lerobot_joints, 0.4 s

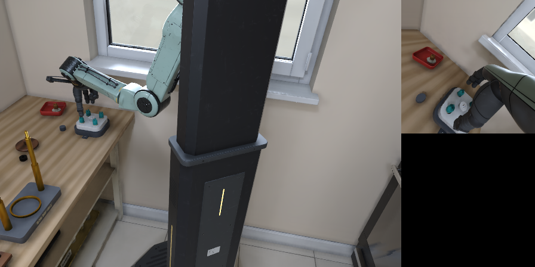R joints -40 15 86 -34 -86 65, 567 271 116, 0 0 -100, 89 -45 0, 98, tips 19 -1 148, 31 115 151, 8 117 150, -14 48 80. Torso joints 786. Base. Camera -738 393 841, 73 -39 -56, -43 -90 8
{"j1.pos": -40.0, "j2.pos": 14.7, "j3.pos": 86.4, "j4.pos": -33.8, "j5.pos": -85.7, "j6.pos": 64.8, "grip.pos": 85, "thumb_x.pos": 19.4, "thumb_y.pos": -1.1, "thumb_z.pos": 148.3, "index_x.pos": 30.6, "index_y.pos": 115.2, "index_z.pos": 150.7, "middle_x.pos": 8.1, "middle_y.pos": 116.8, "middle_z.pos": 149.6, "ring_x.pos": -13.7, "ring_y.pos": 48.4, "ring_z.pos": 79.8, "t1.pos": 786.1, "forward.pos": 0.0, "left.pos": 0.0, "turn_left.pos": 0.0}

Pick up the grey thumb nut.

{"j1.pos": -40.0, "j2.pos": 17.1, "j3.pos": 82.6, "j4.pos": -24.3, "j5.pos": -71.6, "j6.pos": 42.5, "grip.pos": 57, "thumb_x.pos": 19.4, "thumb_y.pos": 16.8, "thumb_z.pos": 148.8, "index_x.pos": 30.5, "index_y.pos": 100.4, "index_z.pos": 150.2, "middle_x.pos": 8.1, "middle_y.pos": 99.2, "middle_z.pos": 150.0, "ring_x.pos": -13.7, "ring_y.pos": 48.2, "ring_z.pos": 79.2, "t1.pos": 786.1, "forward.pos": 0.0, "left.pos": 0.0, "turn_left.pos": 0.0}
